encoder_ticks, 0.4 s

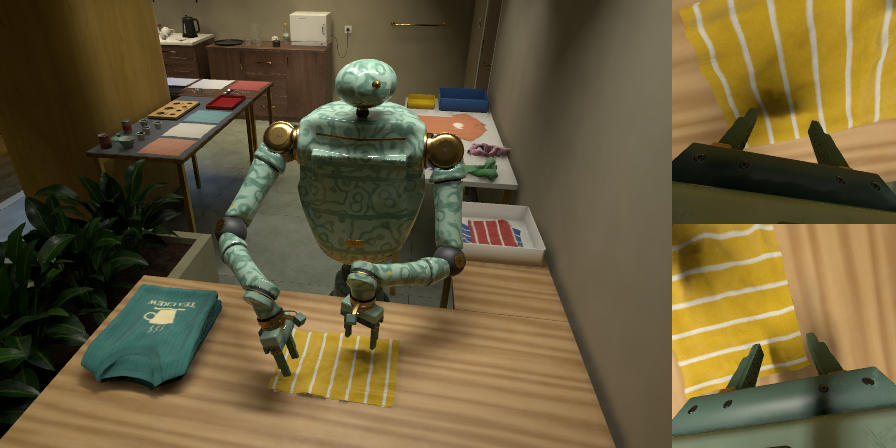R joints 46 25 -55 79 81 -84 -27, 518 -117 874, 14 34 -93, 99 -4 14, 61. L joints 32 12 -54 96 73 -127 74, 390 53 864, 4 -1 -100, -44 -90 -1, 72. Torso joints 415. Base. Camera 1331 146 1801, -85 -15 -51, -17 99 0
2570,2336,1427,2942,2973,1096,1737,61,2417,2183,1437,3141,2882,607,2895,72,415,0,0,2048

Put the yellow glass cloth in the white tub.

2599,2301,1385,2922,2953,1066,1605,64,2397,2144,1429,3134,2855,587,3026,75,415,0,0,2048
